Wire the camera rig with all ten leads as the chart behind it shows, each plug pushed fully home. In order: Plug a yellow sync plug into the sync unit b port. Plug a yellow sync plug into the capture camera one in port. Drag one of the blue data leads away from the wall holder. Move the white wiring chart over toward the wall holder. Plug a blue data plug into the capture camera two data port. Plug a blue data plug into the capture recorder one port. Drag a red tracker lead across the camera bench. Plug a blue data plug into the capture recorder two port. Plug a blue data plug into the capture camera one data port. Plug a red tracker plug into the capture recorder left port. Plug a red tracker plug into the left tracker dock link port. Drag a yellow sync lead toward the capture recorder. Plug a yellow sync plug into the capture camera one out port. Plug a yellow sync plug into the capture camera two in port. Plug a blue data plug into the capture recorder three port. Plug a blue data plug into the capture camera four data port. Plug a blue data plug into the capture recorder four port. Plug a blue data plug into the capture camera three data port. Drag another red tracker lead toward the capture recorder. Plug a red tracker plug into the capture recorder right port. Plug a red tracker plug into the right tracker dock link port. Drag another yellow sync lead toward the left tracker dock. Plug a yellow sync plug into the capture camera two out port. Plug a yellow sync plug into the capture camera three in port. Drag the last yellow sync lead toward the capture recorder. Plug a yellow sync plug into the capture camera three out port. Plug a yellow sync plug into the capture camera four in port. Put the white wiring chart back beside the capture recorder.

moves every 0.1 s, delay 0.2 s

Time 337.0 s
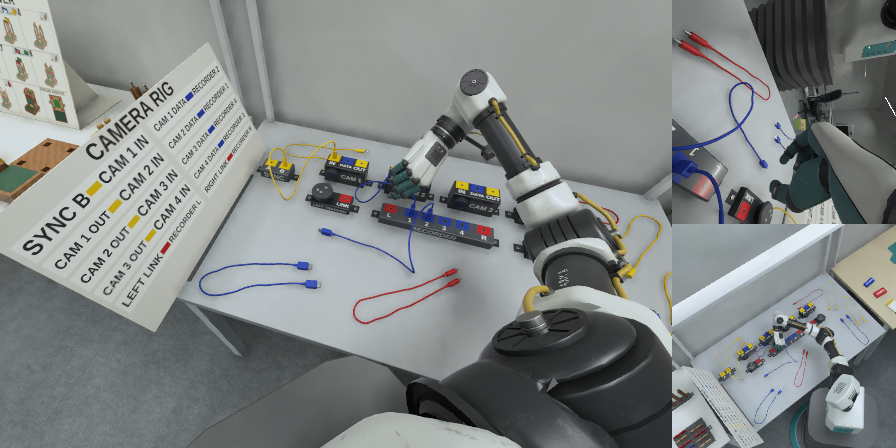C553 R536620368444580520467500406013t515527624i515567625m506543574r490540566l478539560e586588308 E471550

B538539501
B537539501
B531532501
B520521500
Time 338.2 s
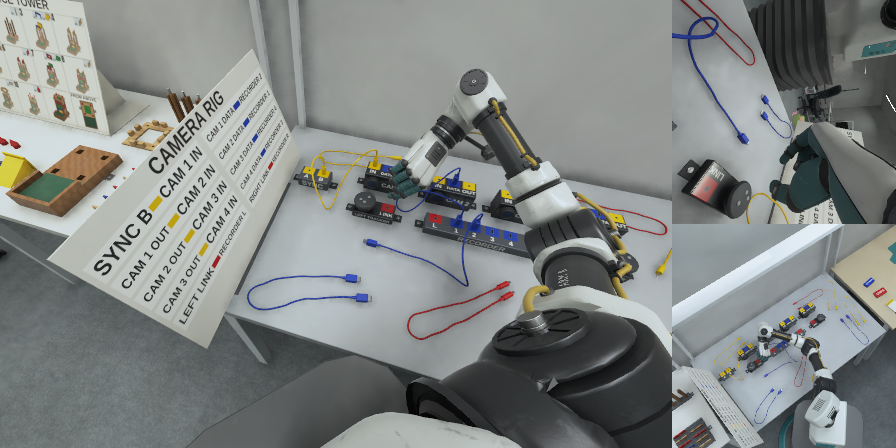C553 R537619368445581520467500406013t515527624i515567625m506543574r490540566l478539560e588588307 E471550

hold
hold
hold
R497505493
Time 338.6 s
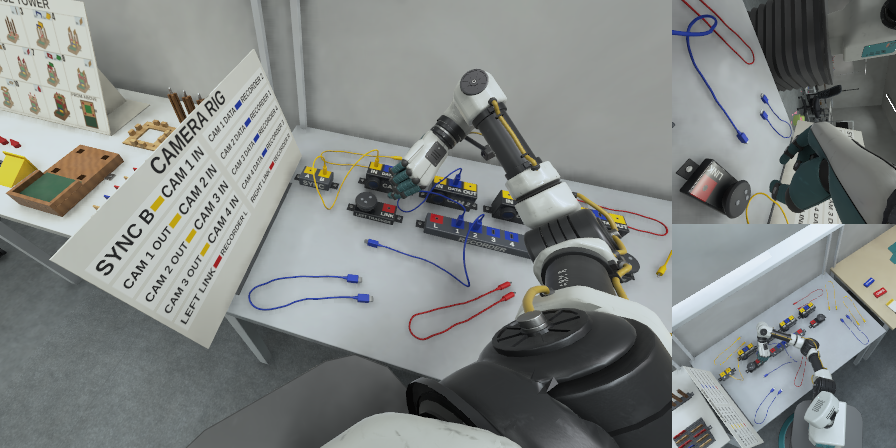C553 R537620368444581520467500406013t515527624i515567625m506543574r490540566l478539560e588588307 E471550

R495513486
R493522477
R492527472
R491531469
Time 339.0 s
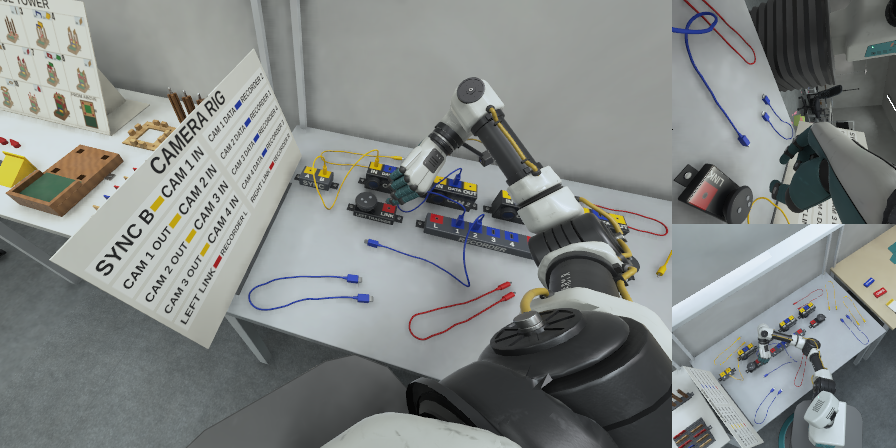C553 R536624364445581520466500406013t515527624i515567625m506543574r490540566l478539560e591589304 E471550

R491531470
R492525475
R494518481
R497509490
